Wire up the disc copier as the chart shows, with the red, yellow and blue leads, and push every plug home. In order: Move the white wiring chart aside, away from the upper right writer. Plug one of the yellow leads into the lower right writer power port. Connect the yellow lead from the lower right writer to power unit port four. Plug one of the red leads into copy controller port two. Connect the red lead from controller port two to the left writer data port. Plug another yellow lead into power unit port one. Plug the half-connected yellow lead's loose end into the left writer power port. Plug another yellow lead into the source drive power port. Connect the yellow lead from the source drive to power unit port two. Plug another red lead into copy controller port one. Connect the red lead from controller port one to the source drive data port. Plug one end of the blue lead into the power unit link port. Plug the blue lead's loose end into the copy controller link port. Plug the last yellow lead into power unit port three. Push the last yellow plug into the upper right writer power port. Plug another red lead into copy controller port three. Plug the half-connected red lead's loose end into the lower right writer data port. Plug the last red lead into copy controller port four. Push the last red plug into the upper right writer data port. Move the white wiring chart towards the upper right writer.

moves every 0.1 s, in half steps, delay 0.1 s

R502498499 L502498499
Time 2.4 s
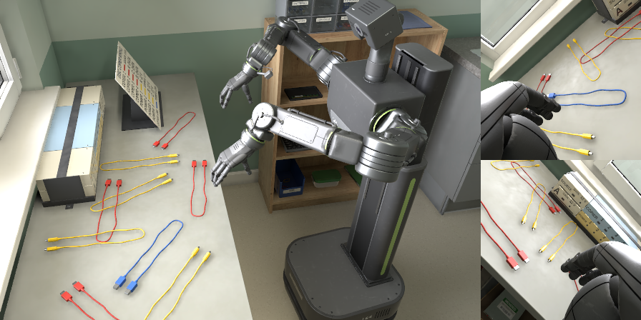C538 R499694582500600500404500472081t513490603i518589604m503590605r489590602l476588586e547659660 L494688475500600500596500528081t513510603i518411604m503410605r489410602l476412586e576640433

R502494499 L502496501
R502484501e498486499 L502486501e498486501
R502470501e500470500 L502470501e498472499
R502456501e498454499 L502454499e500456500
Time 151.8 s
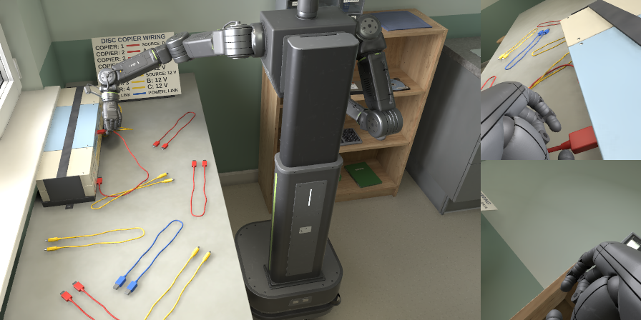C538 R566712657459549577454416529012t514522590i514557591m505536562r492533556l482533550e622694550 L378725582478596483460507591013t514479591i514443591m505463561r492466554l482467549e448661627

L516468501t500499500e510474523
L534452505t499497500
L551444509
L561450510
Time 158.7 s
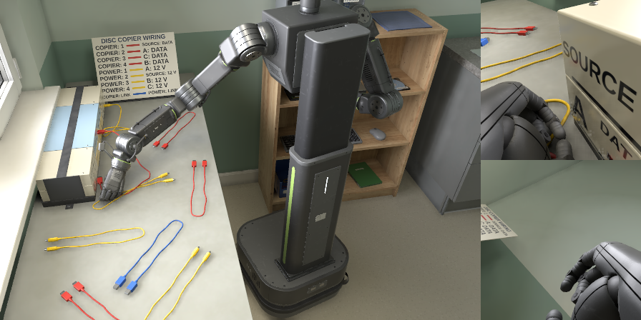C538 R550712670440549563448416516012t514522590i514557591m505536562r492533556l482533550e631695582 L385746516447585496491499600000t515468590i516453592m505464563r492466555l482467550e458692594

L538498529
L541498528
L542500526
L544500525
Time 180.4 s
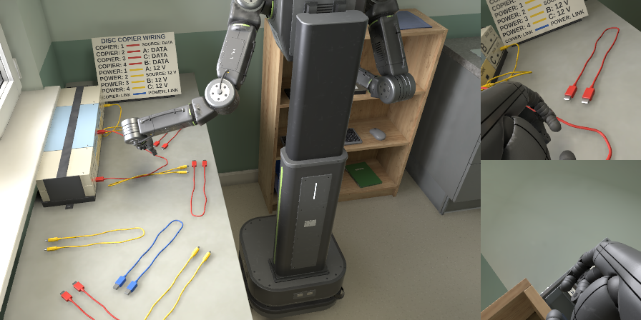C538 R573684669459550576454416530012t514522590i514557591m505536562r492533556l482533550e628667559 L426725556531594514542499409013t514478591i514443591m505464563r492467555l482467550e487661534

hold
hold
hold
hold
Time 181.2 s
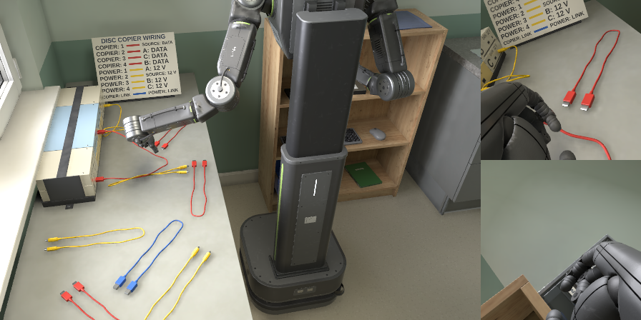C538 R573684670459549577454416529012t514522590i514557591m505536562r492533556l482533550e629667564 L426725558531594514542500409013t514478591i514443591m505464563r492467555l482467550e488661538

hold
hold
hold
L504496502
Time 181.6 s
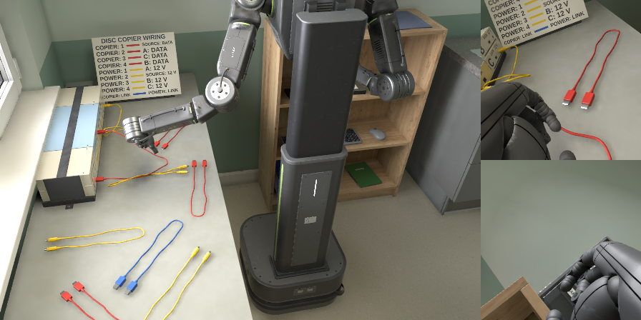C538 R573684670459549577454416529012t514522590i514557591m505536562r492533556l482533550e628667564 L426726557531594514542500409013t514478591i514443591m505464563r492467555l482467550e488661538

L518486496498502504500e522488482
L537480485497506508500e543476464
L562506476495512514500e558470457
L575542471494514518500e558474463
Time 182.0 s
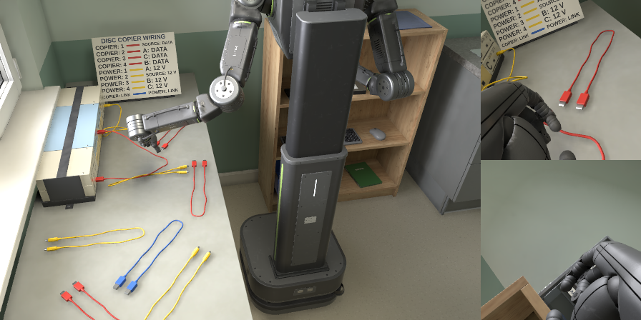C538 R573684670459549577454416529012t514522590i514557591m505536562r492533556l482533550e628667564 L429724555528595512540500408013t514478591i514443591m505464563r492467555l482467550e491659535

L562562476495512516500e540490484
L539562486495508512500e518506502
L516540495
L506518501498502504500
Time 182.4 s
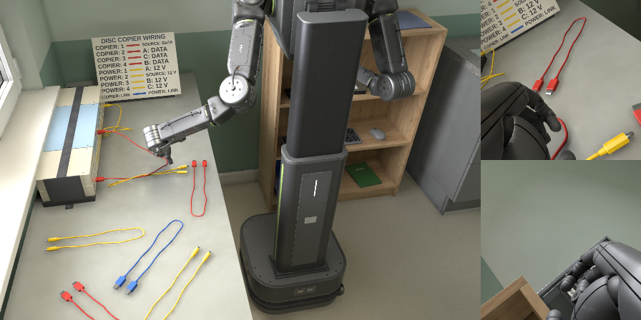C538 R573684670459549577454416529012t514522590i514557591m505536562r492533556l482533550e629667564 L439734551520598507533500406013t514478591i514443591m505464563r492467555l482467550e499656531

hold
hold
hold
L512510505t501495500i501505500
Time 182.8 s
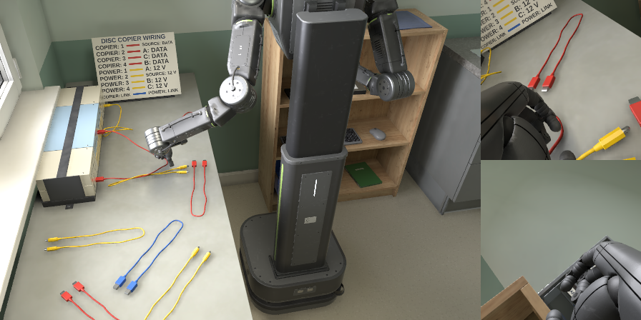C538 R573684670459549577454416529012t514522590i514557591m505536562r492533556l482533550e628667564 L440735551519598507533500405013t514478591i514443591m505464563r492467555l482467550e500657532

L523522508
L529532511
L527534509t500499499i500502499
L518532506t500494497i501506497m500500498r500499498l500500498
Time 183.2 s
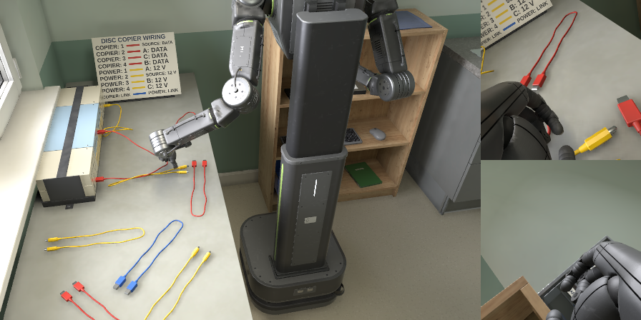C538 R573684670459549577454416529012t514522590i514557591m505536562r492533556l482533550e628667564 L443740552519598507533500405006t515474591i515448591m505464563r492467555l482467550e502658533

L508528505t499500500i500500501m500499500r500499500l501500500
L502522504500500500500t500498499i500504499m500500499r500500499l500500499
L500516502t500502501i500500501m500500501r500500501l500500501
L500510502t500497501i500504501
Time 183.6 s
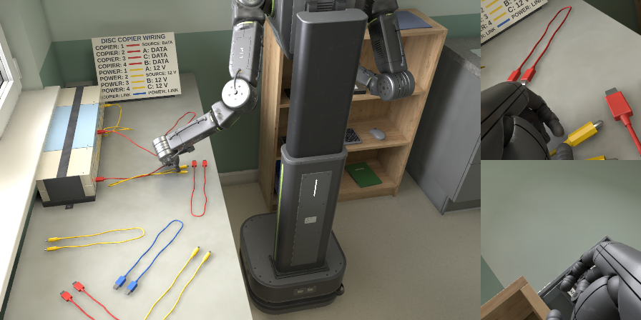C538 R573684670459549577454416529012t514522590i514557591m505536562r492533556l482533550e628667564 L445745552519598507533500405002t514471589i515451591m505463562r492466555l482467549e501661535

L502506502t500497501i500503501r500500501
Lt500496501i500504501
Lt501497501i501505500
Lt501499499i501503498
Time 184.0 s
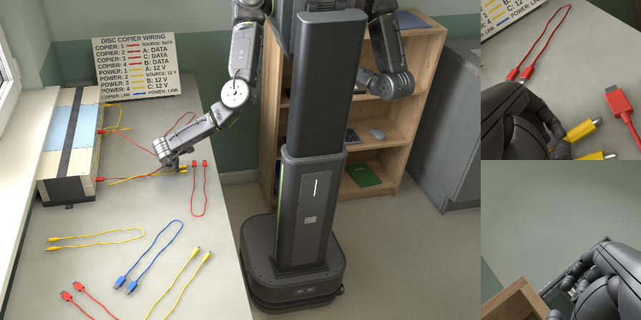C538 R573684670459549577454416529012t514522590i514557591m505536562r492533556l482533550e628667564 L445745553519598507533500405000t514468590i515454592m506464562r492466555l482467550e500661536

Lt501496498i501506497m500500499r500500499l500500499
Lt501494497i501507496m500500498r500500498l500500498
Lm500500497r500500497
L502496500t501493497i501508495l501500498
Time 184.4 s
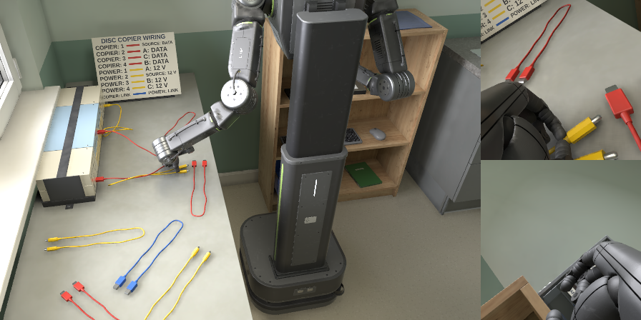C538 R573684670459549577454416529012t514522590i514557591m505536562r492533556l482533550e628667564 L445745553519598506533500405000t514468590i516454592m506464561r492466554l482467549e500661536

L502488500
L502478500t502492496i502509494m500500498r500499498l500499498
L502470502
L502464502t502490495i502510494m500500498
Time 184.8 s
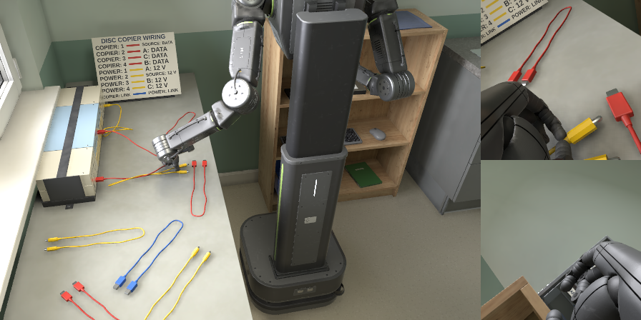C538 R573684670459549577454416529012t514522590i514557591m505536562r492533556l482533550e628667564 L445743552520598507533500405000t514468590i516455592m506463558r492466552l482467547e501661535

L502464502i502511493m500500498r500500499l500500499
L502474502m500500498r500500498l500499498
Lt501492496i501509494m500500498
L500496502m500500498r500500498l500499498
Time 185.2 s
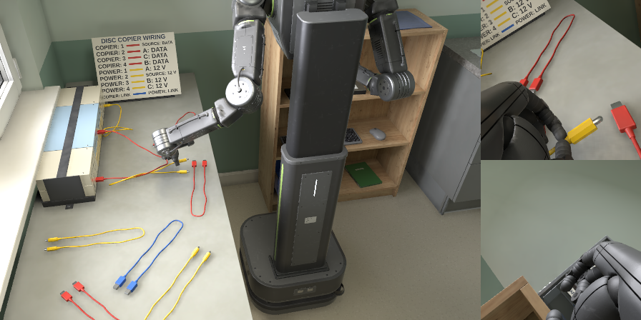C538 R573684670459549577454416529012t514522590i514557591m505536562r492533556l482533550e628667564 L445738552519598506533500405000t514468590i516455593m506463556r492465550l482466545e504658533

L500498502m500500498r500499498
Lm500499498
hold
L502514502
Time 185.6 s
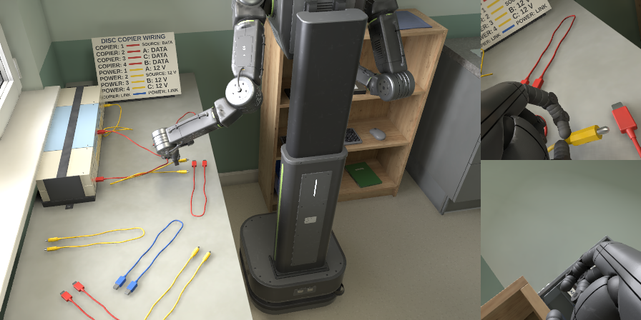C538 R573684670459549577454416529012t514522590i514557591m505536562r492533556l482533550e628667564 L445737552519598507533500405000t513467590i520456593m506463553r492464548l482465543e504658532

L502536502
L502544502
L500536502t503492496
L500522502t501496498i497506496
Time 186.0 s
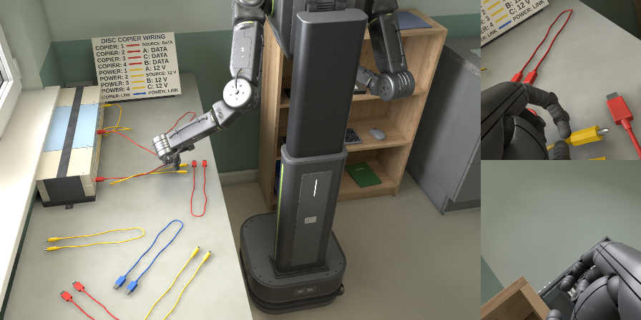C538 R573684670459549577454416529012t514522590i514557591m505536562r492533556l482533550e628667564 L445743552520598507533500405000t512467590i521455593m506462553r492464548l482465543e502660535

Lt500501500i500499500
Li501499500
Lt501502500i502498500
Lt500503500i501497500
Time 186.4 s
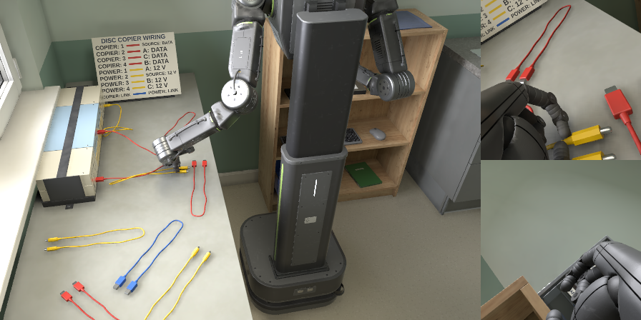C538 R573684670459549577454416529012t514522590i514557591m505536562r492533556l482533550e628667564 L445745553519598507533500405000t512468590i520455593m506462553r492464548l482465543e501661536

Lt501505500i501494500m500500501r500500501l500500501
Lt501511501i499490500m500501505r500501504l500501503
Lt502514502i497491500m500501506r500501503
Lt502513502i495494500m500501506r500503503l501501504
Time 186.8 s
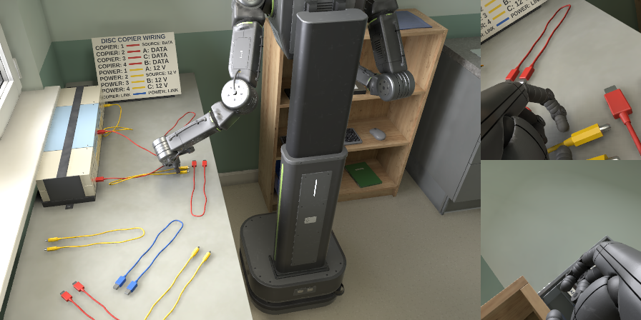C538 R573684670459549577454416529012t514522590i514557591m505536562r492533556l482533550e628667564 L445745553520598507533500405008t513475590i521446593m506463556r492465550l481466545e501661536

Lt501509500i495498499m500500504r500502503l500500502
Lt501504499m500500503
Li498500499l500500501
Lt501499499r500499502l501501502
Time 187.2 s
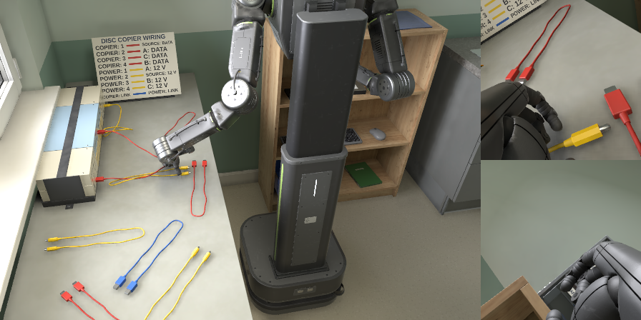C538 R573684670459549577454416529012t514522590i514557591m505536562r492533556l482533550e628667564 L445745552520598507533500405019t514485590i515443592m506464562r492467553l481466548e501661536

Lt500498499i499500500l501501502
Lt500497499
Lt500497499
L500488502t500497500
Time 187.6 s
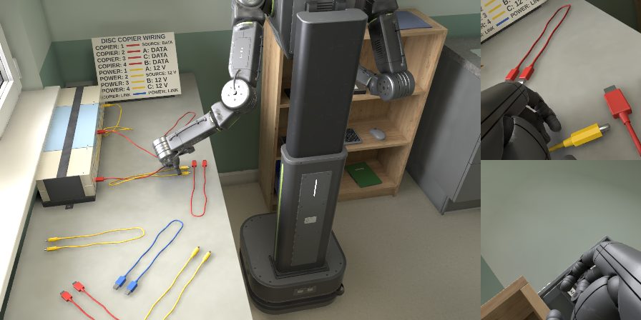C538 R573684670459549577454416529012t514522590i514557591m505536562r492533556l482533550e628667564 L445745552520598507533500405017t515483589i514443592m506464562r492466555l482467550e501661536

L500474502
L496462500t500498501
L488460497t500498501
L480462494
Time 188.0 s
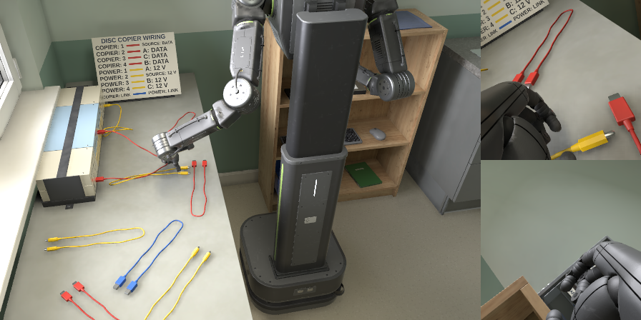C538 R573684670459549577454416529012t514522590i514557591m505536562r492533556l482533550e628667564 L444741552519598506533500405014t515480590i514443592m506464562r492466555l482467550e502660534

L474464494
L478474496
hold
hold
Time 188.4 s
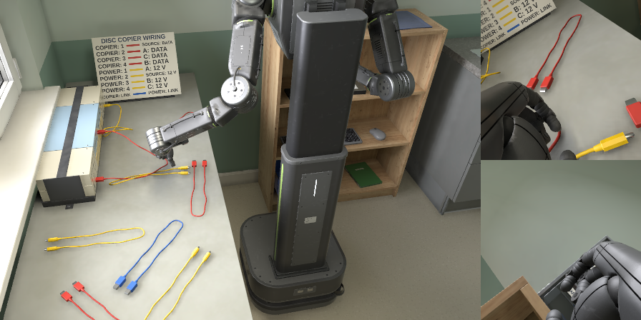C538 R573684670459549577454416529012t514522590i514557591m505536562r492533556l482533550e628667564 L440735551520598507533500405013t515479590i514443592m506464562r492466555l482467550e501657532

hold
L514510505500510500500i500501500
L525522508500522500500t500496500i501505500e490498499
L531532511500530500500e482496498
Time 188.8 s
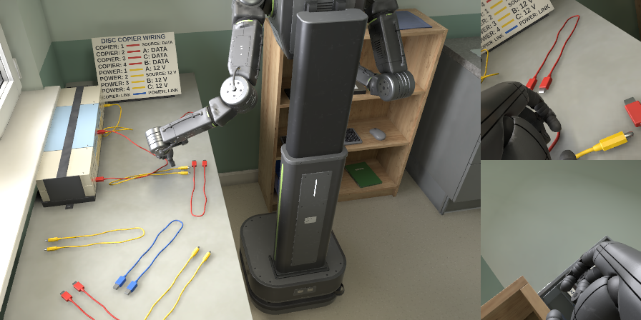C538 R573684670459549577454416529012t514522590i514557591m505536562r492533556l482533550e628667564 L441736551520598506529500404012t515479590i514443592m506464562r492466555l482467550e500657532

L529536511500528500500t500496500e478500502
L519534508500520500500t500501500
L510528505t500495498i501506497m500500499r499500499l500500499
L504522502t500498500i499500500m499500500r500500501l500500501
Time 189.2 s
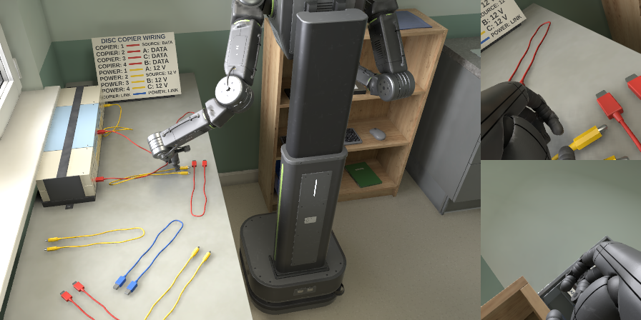C538 R573684670459549577454416529012t514522590i514557591m505536562r492533556l482533550e629667564 L446743552520598503514500401007t515475590i515448591m506464562r492466555l482467550e497657533

L502516502t500497499i500504499m500500499r500500499l500500499
L502510502t500501501i500500502m500500501r500500501l500500501
L502506502t500498501i501504501
Lt500497501i500504501
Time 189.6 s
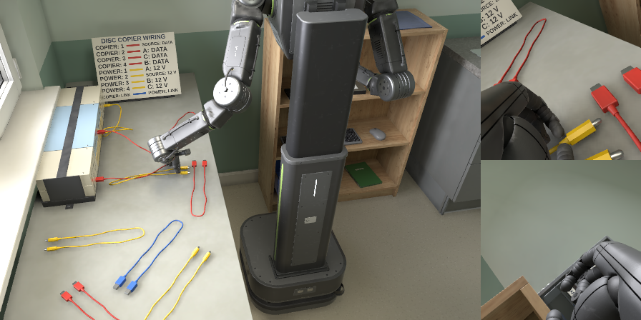C538 R573684670459549577454416529012t514522590i514557591m505536562r492533556l482533550e629667564 L446746552520598503514500401002t515473590i515451591m505464562r492467555l482467550e495659535

Lt500496500i500505500
Lt500496500i500505499
Lt500498499i500503498
Lt500496498i501505497m500500499r500500499l500500499
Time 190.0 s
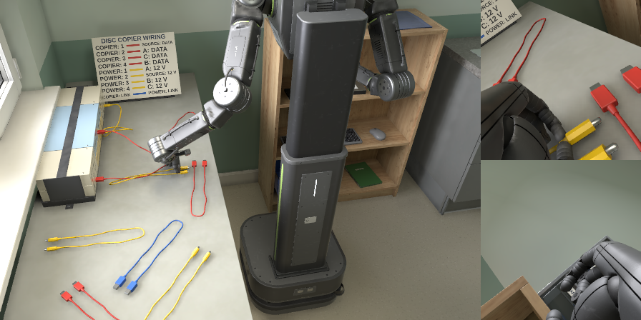C538 R573684670459549577454416529012t514522590i514557591m505536562r492533556l482533550e628667564 L446746553520598503514500401000t515470591i516455592m505464562r492467556l482467550e495659535

Lm500500498r500500498l500500498
L500494502
L500486502t501495498i501505498m500500498r500499498l500500498
L500476502t501494497i501506497m500500498
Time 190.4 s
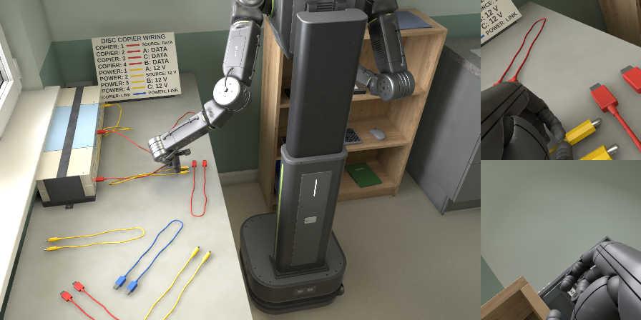C538 R573684670459549577454416529012t514522590i514557591m505536562r492533556l482533550e628667564 L446745552520598503514500401000t514470590i516456592m506464561r492467554l482467549e495659535

L502470502t501493497r500499498l500500498
L502464502t501492496i502507496m500500498
L502464500
L502474502t501491495i501509494r500500499l501499499
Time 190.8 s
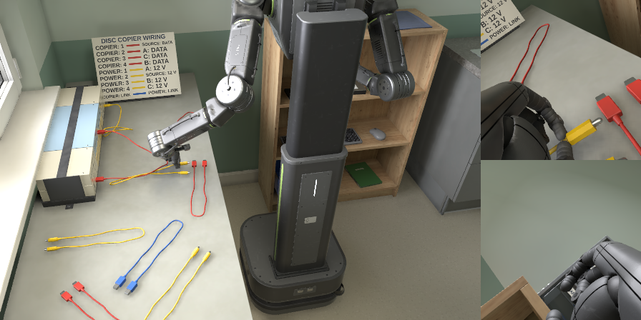C538 R573684670459549577454416529012t514522590i514557591m505536562r492533556l482533550e628667564 L446740553520598503514500401000t515469591i519456592m506464558r492465552l482467547e497657532

L502486502
Lt502489494i498509494m500499499r500500499
hold
Lt502488494i502511493m500500498r500499499l500500499
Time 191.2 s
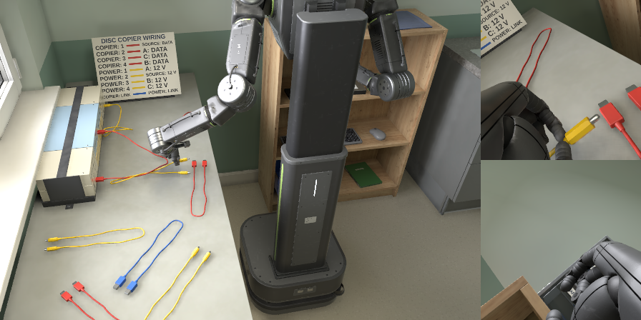C538 R573684670459549577454416529012t514522590i514557591m505536562r492533556l482533550e628667564 L446737552520598503514500401000t514469590i516456592m506463557r492465551l482466546e499655530

hold
L500482502t503487493i502512492m500500499r500500499
L500456502
L500438502t503486491i503513490m500499499r500500499
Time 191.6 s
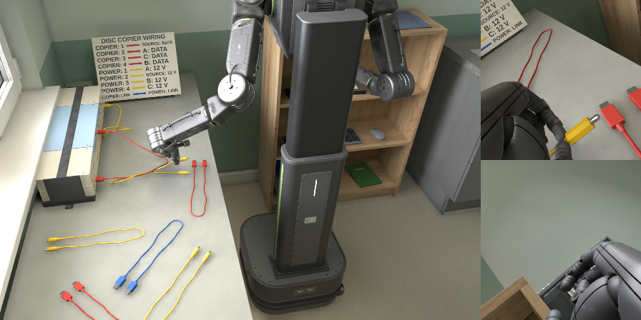C538 R573684670459549577454416529012t514522590i514557591m505536562r492533556l482533550e628667564 L446736552520598503514500401000t514469590i516456592m506463555r492465550l482466545e499655530

L502434502
L502452502t503484491i503515490r499499498l500499499
L502474502t503484490i503515489m500500499
hold
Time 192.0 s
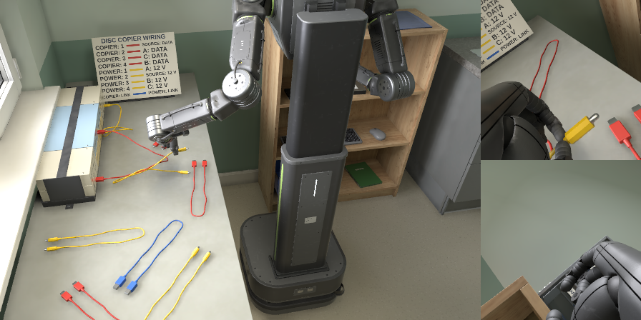C538 R573684670459549577454416529012t514522590i514557591m505536562r492533556l482533550e628667564 L446725552520598503514500401000t514468591i516456592m506462555r491464548l482465544e502649526

Lt504482489i504516487m500500499l500500499
hold
hold
B500504500
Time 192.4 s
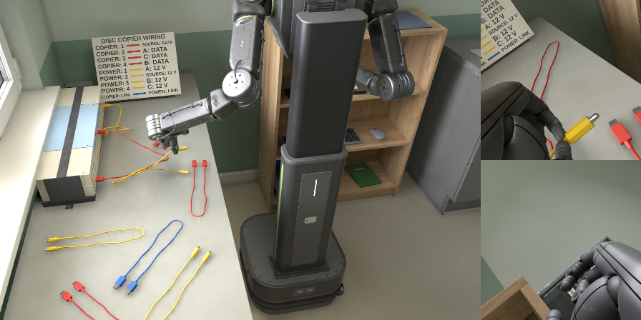C538 R573684670459549577454416529012t514522590i514557591m505536562r492533556l482533550e628667564 L446725552520598503514500401000t514468591i516456592m506462554r491464548l482465543e502649526

B502514499
B503523499
B502524499
B501514499
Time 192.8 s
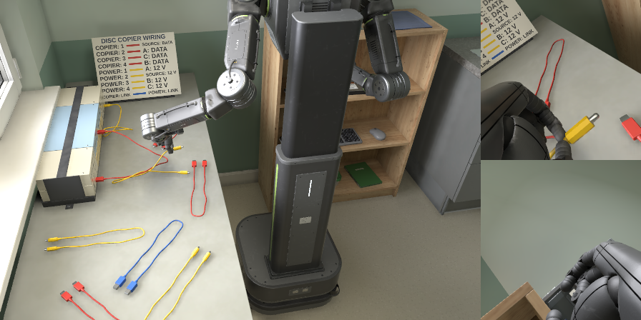C538 R567684669459549577454416529012t514522590i514557591m505536562r492533556l482533550e623667563 L440725552520598503513500401000t514468591i516456592m506462554r491464548l482465543e497649526

hold
hold
hold
hold
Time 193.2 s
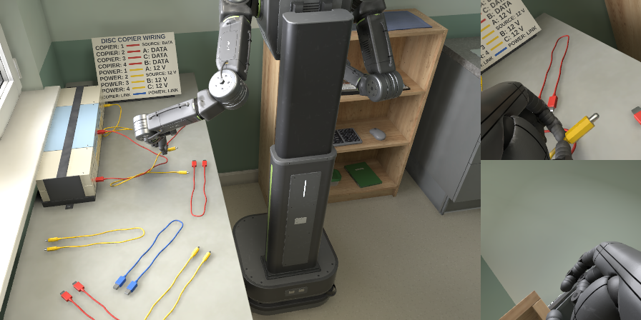C538 R565684669459549577454416529012t514522590i514557591m505536562r492533556l482533550e619667563 L437725552520598503513500401000t514468591i516456592m506462554r491464548l482465543e494649525

hold
hold
hold
hold
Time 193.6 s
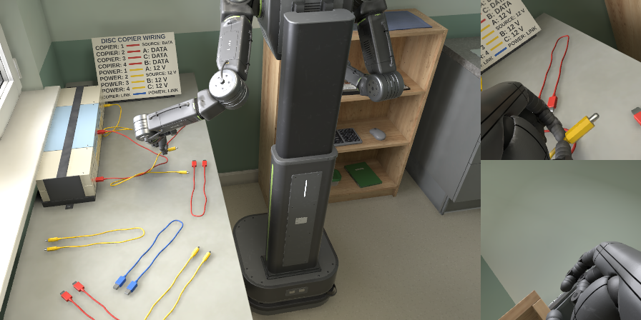C538 R564684669459549577454416529012t514522590i514557591m505536562r492533556l482533550e620667563 L436725552521598503513500401000t514468591i516456592m506462554r491464548l482465543e493649525

hold
hold
L496502504500498500500
L489508507500494500500e499516510
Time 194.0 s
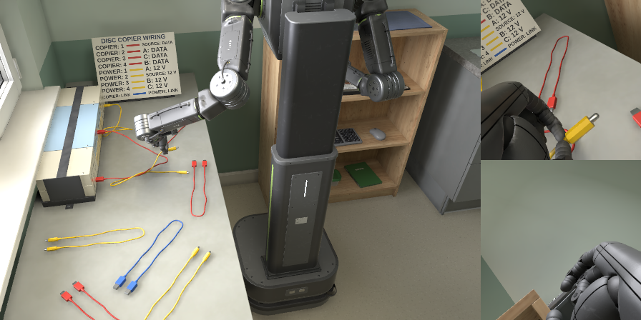C538 R564684669459549577454416529012t514522590i514557591m505536562r492533556l482533550e620667563 L437725552520598503513500401000t514468591i516456592m506462554r491464548l482465543e493649525

L481514512500488500500e500530520
L472518520500480500500e501542532
L460524525500468500500e498554542
L445530529498456500500e497564556
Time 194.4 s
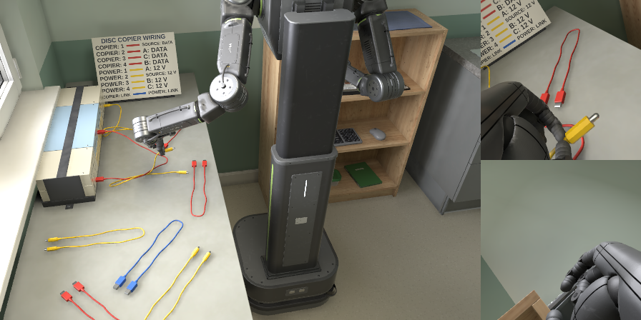C538 R564684669459549577454416529012t514522590i514557591m505536562r492533556l482533550e620667563 L433728554520598505522501403000t514468591i516456592m506462554r491464548l482465543e493653528

L429532534498440500500e496572570
L410532538500420500500e497576584
L400528539500402500500e498576596
L399520535500390500500e503570601
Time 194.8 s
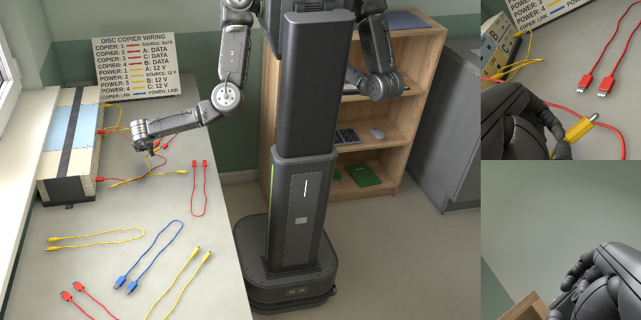C538 R564684669459549577454416529012t514522590i514557591m505536562r492533556l482533550e620667563 L419734561518597513559500420000t514468591i516456592m506462554r491464548l482465543e492666540

L407510528500388500500e507560601
L418504521500390500500e508550597
L431498514498392502500e506542597
L441496509498396502500e501534598
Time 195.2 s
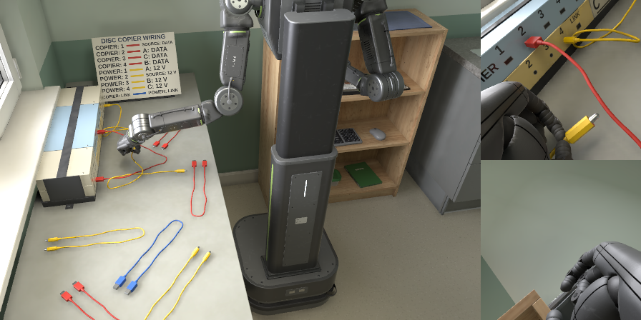C538 R564684669459549577454416529012t514522590i514557591m505536562r492533556l482533550e620667563 L402736566507597523597499476000t514468591i516456592m506462554r491464548l482465543e492677558

L451492506498400504500e495528600
L459492504498404504500e489522601
L470490503498408504500e483516605
L478490502498410502500e475508604
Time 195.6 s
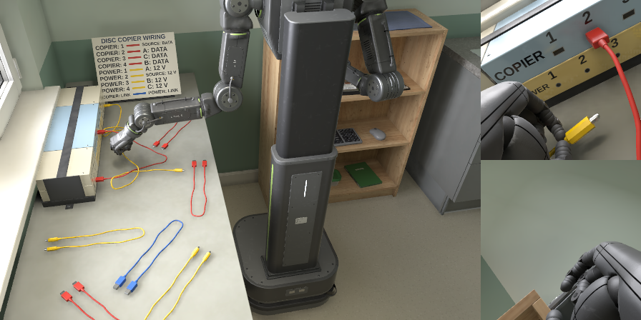C538 R564684669459549577454416529012t514522590i514557591m505536562r492533556l482533550e619667563 L392735566492597523593499537000t514468591i516456592m506462554r491464548l482465543e491682576

L486490501498410502500e469500604
L494490499498412502500e465492601
L502490500498414502500e461486597
L508490503498416502500e458480593
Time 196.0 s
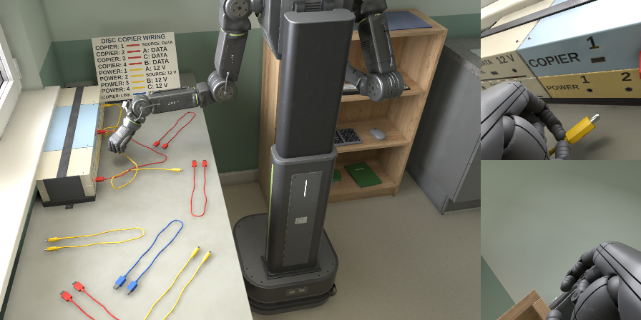C538 R564684669459549577454416529012t514522590i514557591m505536562r492533556l482533550e619667563 L390734566481597516559499581000t514468591i516456592m506462554r491464548l482465543e486683594

L516488505498420500500e458474589
L519486510498424500500e457468583
L523486512498432500500e459466575
L523486514498440502500e464466565
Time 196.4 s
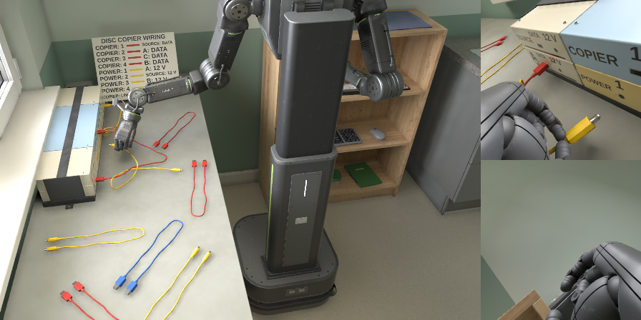C538 R564684669459549577454416529012t514522590i514557591m505536562r492533556l482533550e619667563 L392733567475597505514499599000t514468591i516456592m506462554r491464548l482465543e479679610

L523488514498452500500e469468556
L519488512498462500500e474472544
L513490507498474500500e481478530
L510494505498486500500e488486517
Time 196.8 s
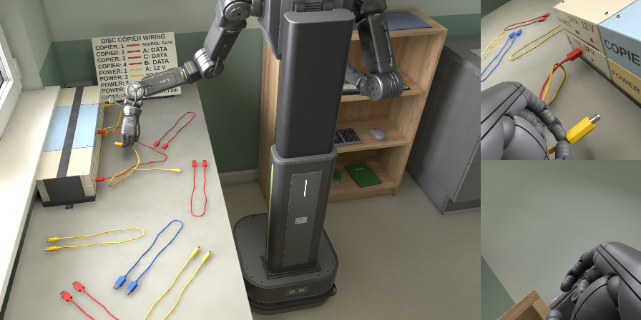C538 R564684669459549577454416529012t514522590i514557591m505536562r492533556l482533550e620667563 L396731569474597497485499599000t513468591i516456592m506462554r491464548l482465543e473673621

Le495494506
hold
hold
hold
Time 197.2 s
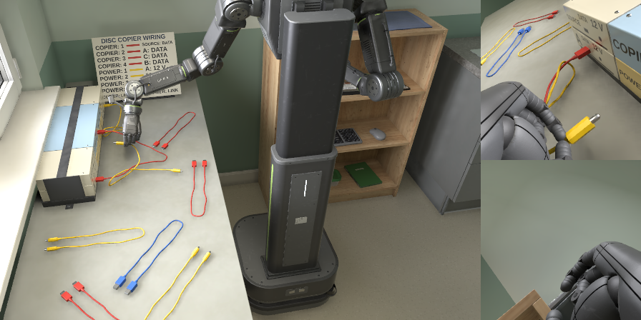C538 R564684669459549577454416529012t514522590i514557591m505536562r492533556l482533550e619667563 L397730570475597495481500598000t514468591i516456592m506462554r491464548l482465543e472671623

hold
L500496496
hold
hold
hold
